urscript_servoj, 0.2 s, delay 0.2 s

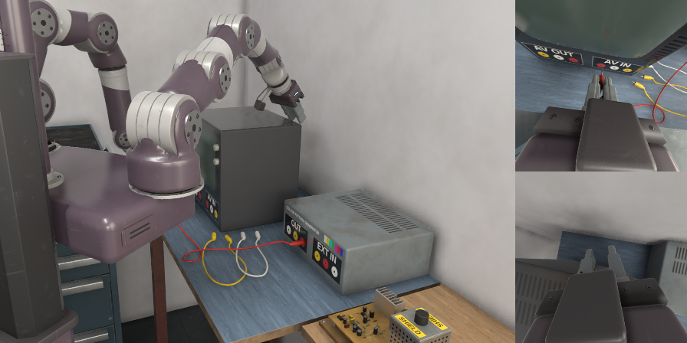R joints -9 66 -14 61 151 -35 -135, 742 -139 299, 60 -18 -78, -29 -96 0, 27. L joints -2 14 71 86 -40 -38 8, 463 85 122, 57 -42 -71, -59 -81 0, 10. Torso joints 788. Base. Camera -514 -676 585, 83 44 -33, 48 -88 3
servoj([-0.1633, 1.1481, -0.2486, 1.0675, 2.6431, -0.6096, -2.3549]) # right
rq_move(182) # right
servoj([-0.0381, 0.2448, 1.2428, 1.5065, -0.6973, -0.6691, 0.1369]) # left
rq_move(228) # left
set_torso([0.788])
set_base([0.000, 0.000, 0.0000])

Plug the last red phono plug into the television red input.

servoj([-0.1633, 1.1502, -0.2489, 1.0647, 2.6445, -0.6110, -2.3565]) # right
servoj([-0.0419, 0.3645, 1.2576, 1.4029, -0.6840, -0.6981, 0.1095]) # left
rq_move(254) # left
set_base([0.000, 0.000, -0.0002])
